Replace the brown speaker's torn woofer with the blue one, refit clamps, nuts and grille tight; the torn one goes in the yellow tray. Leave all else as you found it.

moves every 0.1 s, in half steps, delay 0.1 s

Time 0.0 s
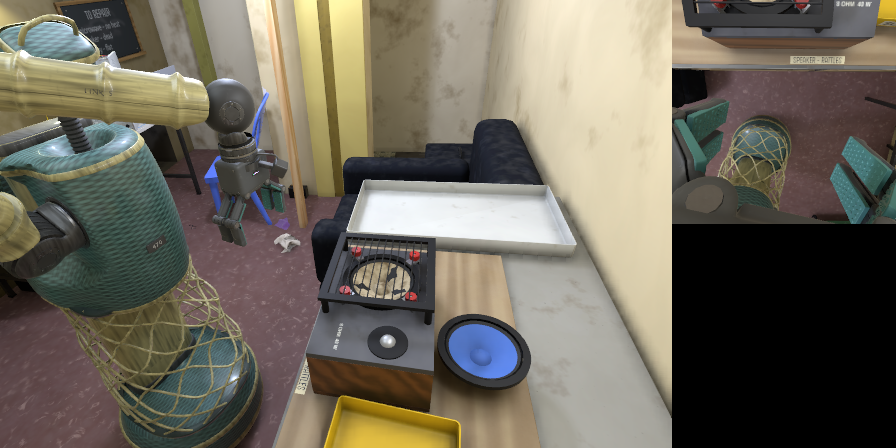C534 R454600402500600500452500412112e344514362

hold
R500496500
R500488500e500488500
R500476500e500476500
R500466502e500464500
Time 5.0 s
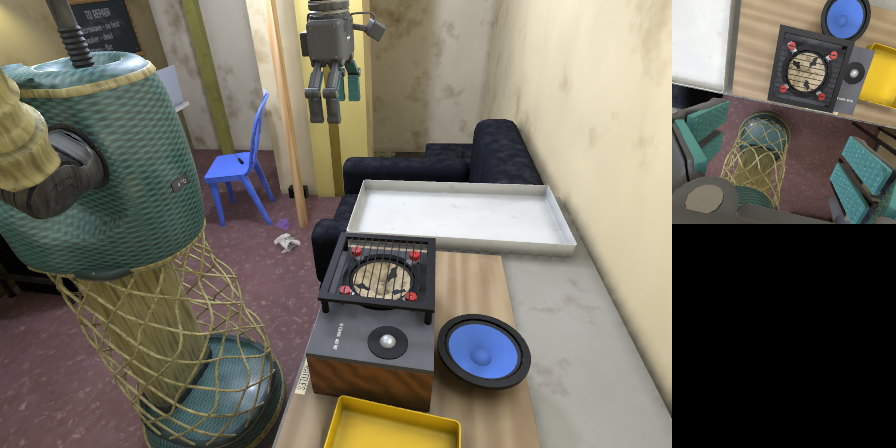C534 R497552417500600500470500405112e397466356

R498502502500498500500
R498508500500496500500
R498516500498492502500e509510489
R498520500498488502500e515516483
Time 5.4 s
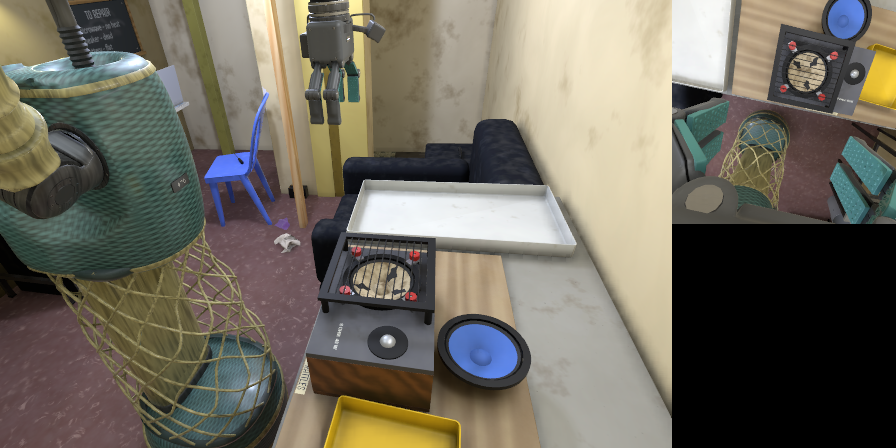C534 R497553417500600500472500404112e397467356

R496526500498486504500e517520481
R494530500498482504500e520524479
R494538498496480504500e524528474
R494542498496476502500e526532470
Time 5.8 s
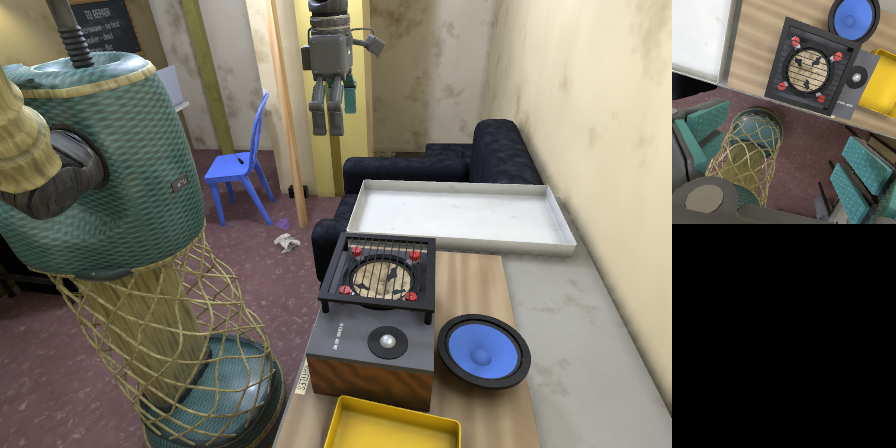C534 R496558417498600498482498402112e401471352

R492544497498474502500e527536466
R490546497498472504500e529542464
R490550497498470504500e531548462
R490552497498466502500e531552460
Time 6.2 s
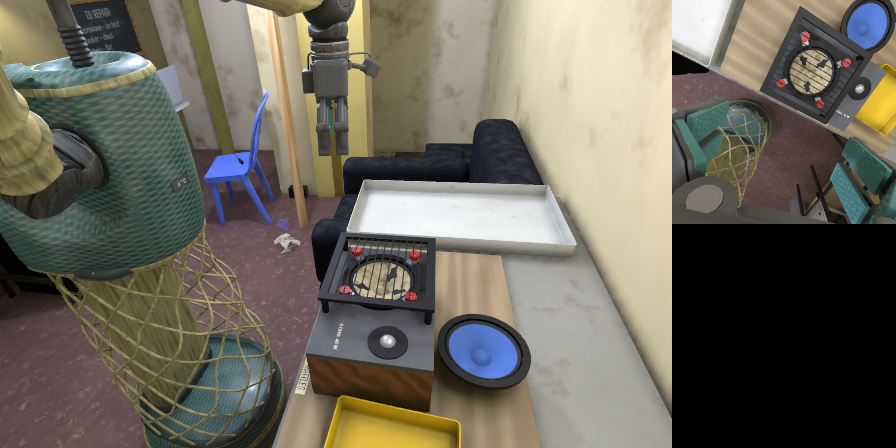C534 R494568416497600495501495400112e407478345

R490552497496466502500e529556458
R488554495496466502500e529560458
R490554495498464500500e527564456
R490552495498462498500e525568454
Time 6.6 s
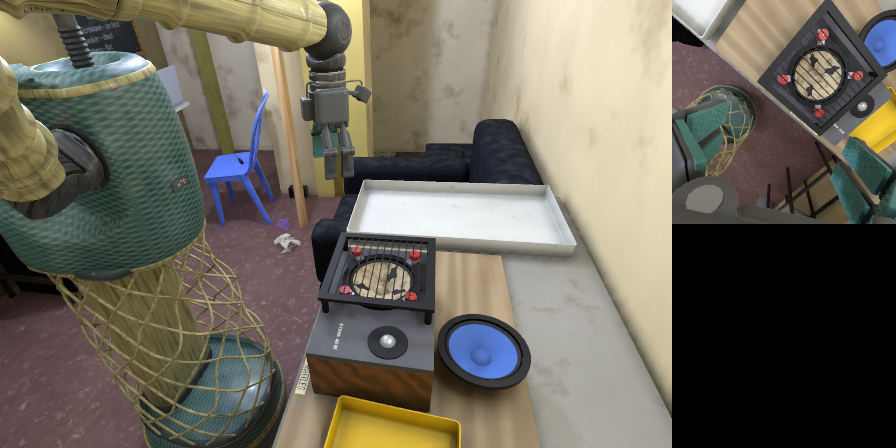C534 R492579416497600491527493404112e414491337

R490552495498462498500e523570456
R490550495498462498500e519572457
R490548497498464496500e517576457
R492546495498464494500e513576457
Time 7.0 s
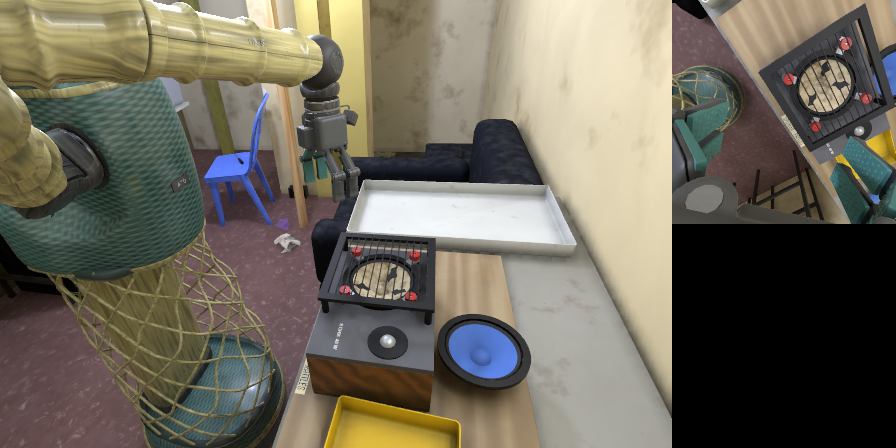C534 R490592414502599490556490418112e419510325

R490544493498464494500e509576459
R492540493498466494500e507576460
R492538493499468492500e503576462
R494534494499470490500e499574464
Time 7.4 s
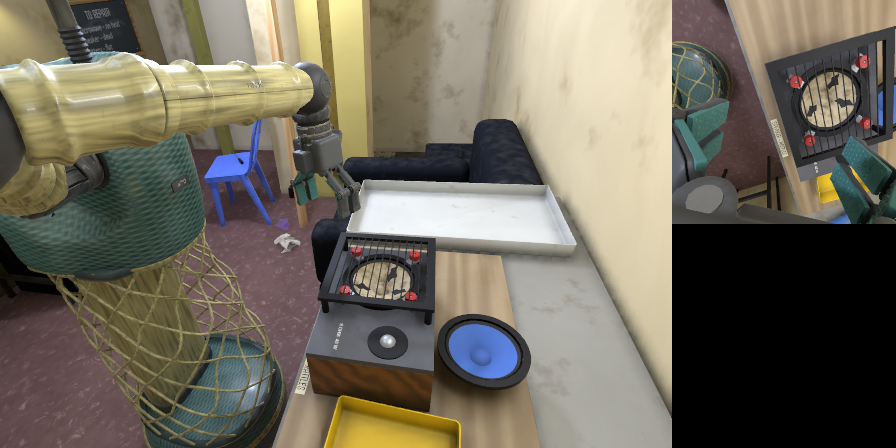C534 R488601413510599490575486435112e421526316

R495532492499472490500e495572466
R495528490497474490500e494570469
R495526490497476490500e492566473
R495522492497476490500e490562475
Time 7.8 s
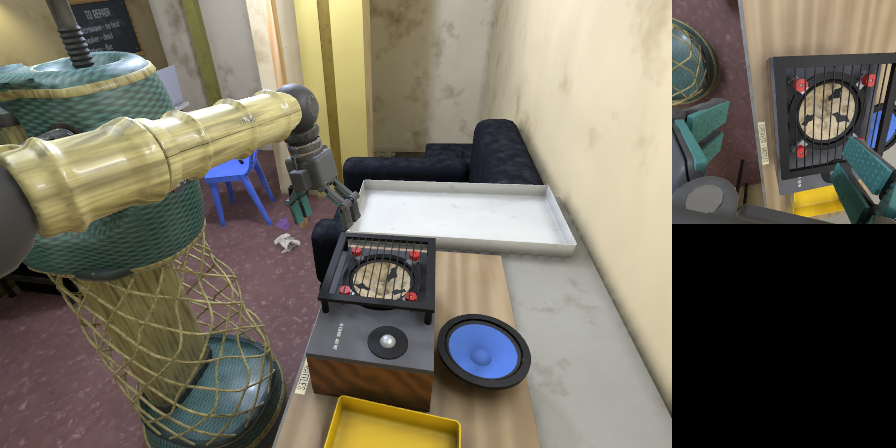C534 R487607411519598491585479452112e420541309

R495520492497478492500e488560475
R495518490497482492500e488554479
R495516490497484490500e485546483
R497512490495486490500e485540483
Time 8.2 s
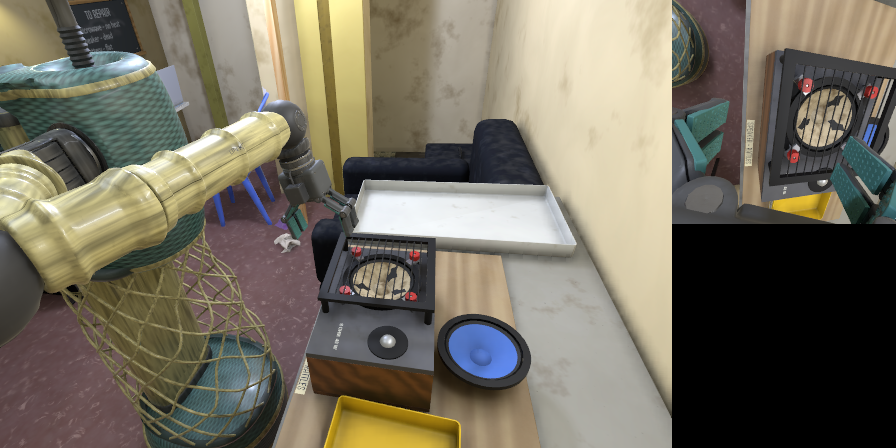C534 R486611409526596492590473465112e418550306

R497510492495488492500e491540489
R497508492496490494500e489532489
R496506494498490494500e487530489
R496506496498492496500
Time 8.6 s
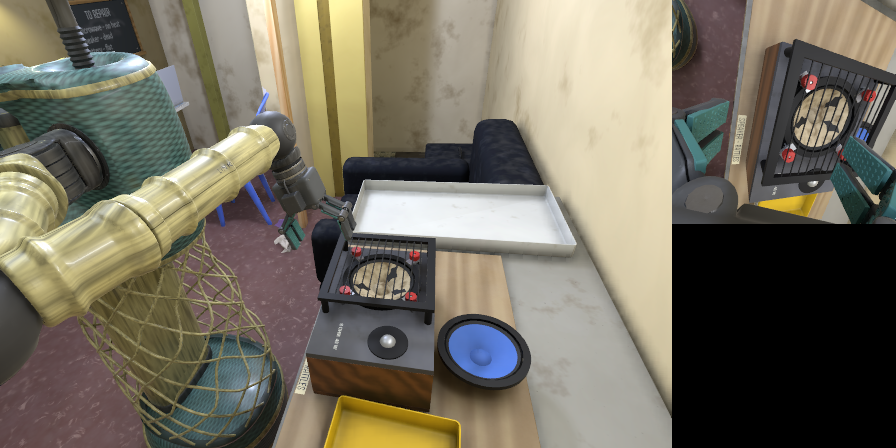C534 R486614406533594492591466475112e415559303

R498504496498494496500e491520491
R500502496
R500502498498498498500
hold
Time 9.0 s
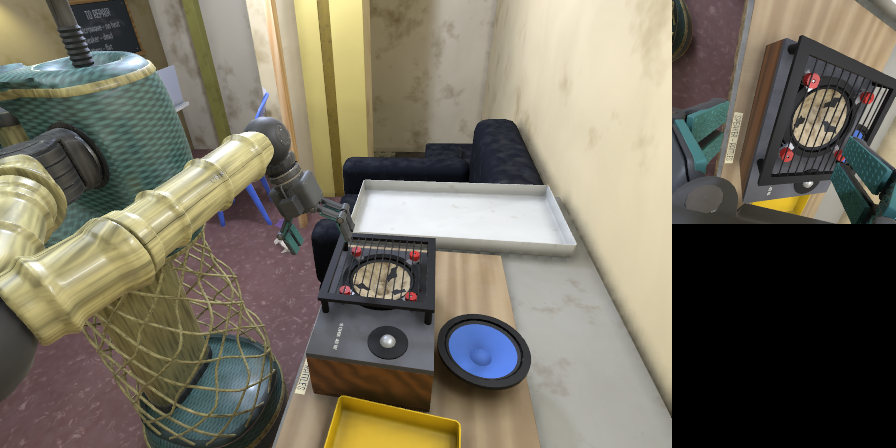C534 R485615405536593492591463479112e413563301

hold
hold
hold
R504520498500500500460e500516498
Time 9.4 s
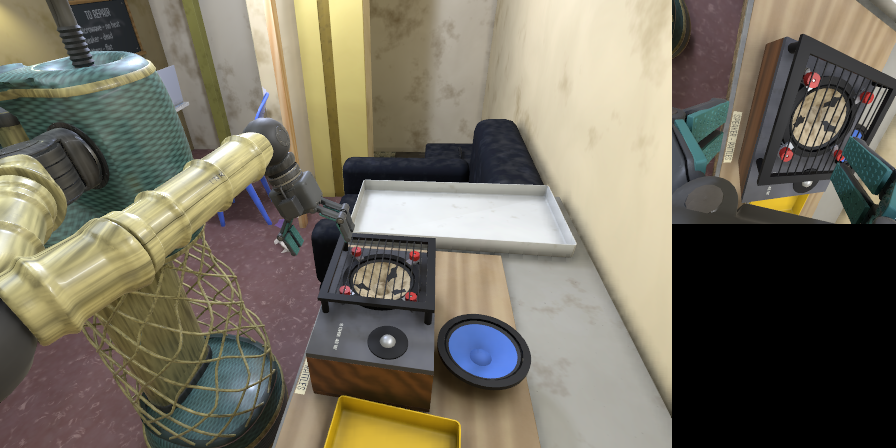C534 R485615405537593492591462480112e413562301

R508538499500500500460e502526498
R510540499500500500460e502524498
R510528499500500500460
R504514500500500500465
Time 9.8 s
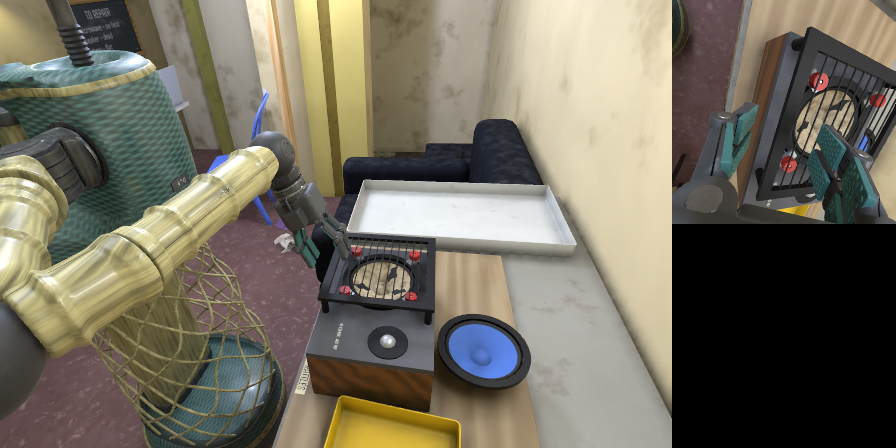C534 R487622405537593492591463480063e413566301

R500504500
hold
hold
hold
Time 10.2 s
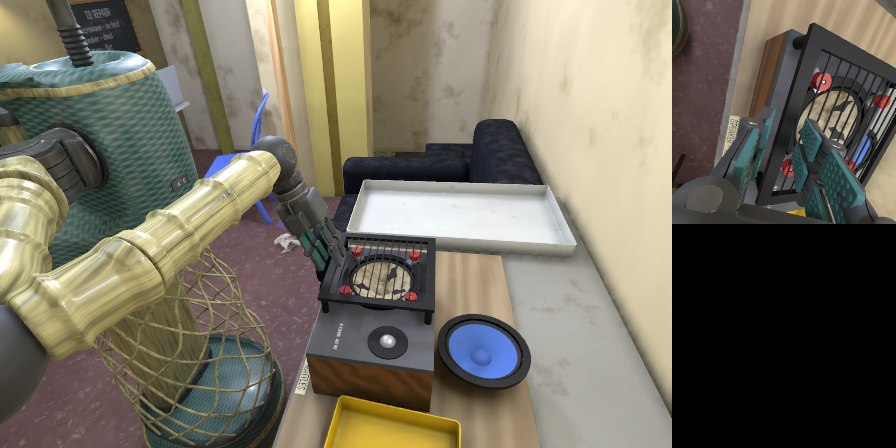C534 R487623404537593492591463480031e413567301

R502502502
R504506500
R504510500
R504510500
R504510500
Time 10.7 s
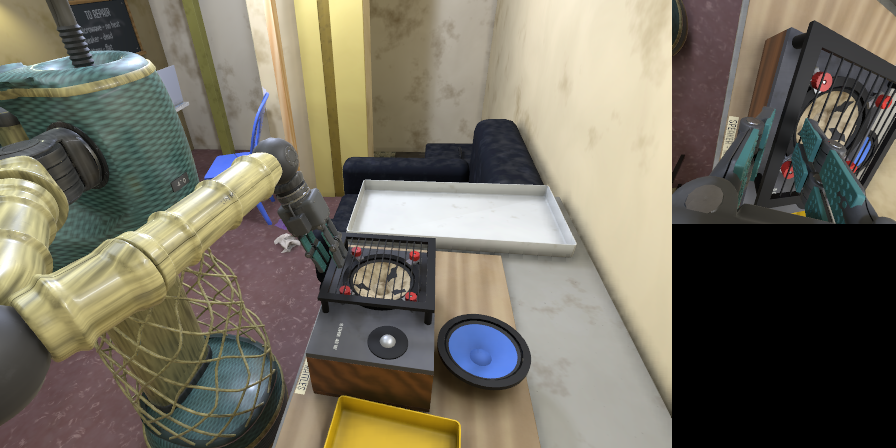C534 R488625404536593492591463480031e414568301

R504508500
R504506500
R500498500
hold
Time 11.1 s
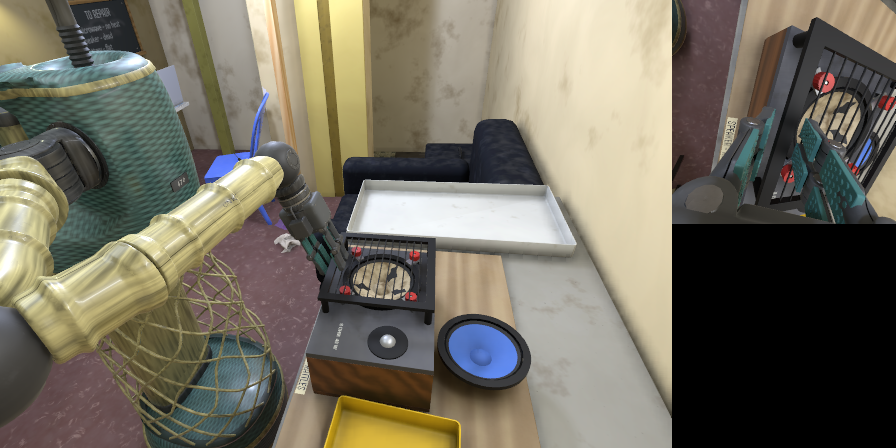C534 R488626404537593492591462480031e414568301

hold
R500500502
hold
hold
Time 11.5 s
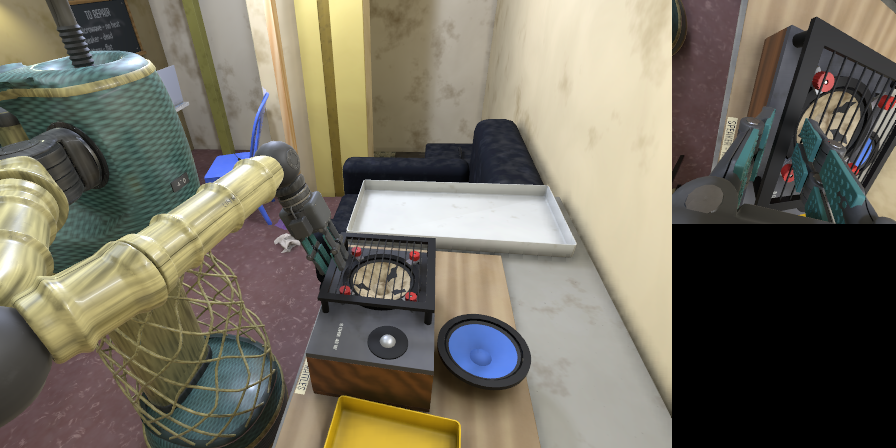C534 R488625404537593492591463480031e414568301

R500500502500500500469
hold
hold
R500500500
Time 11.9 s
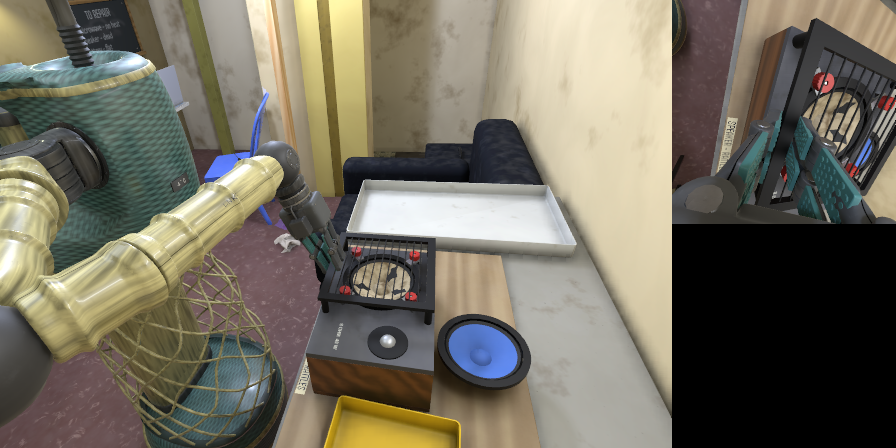C534 R488625404537593492591463480017e414568301

hold
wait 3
R500478500
R502456502
R503436510e509468509
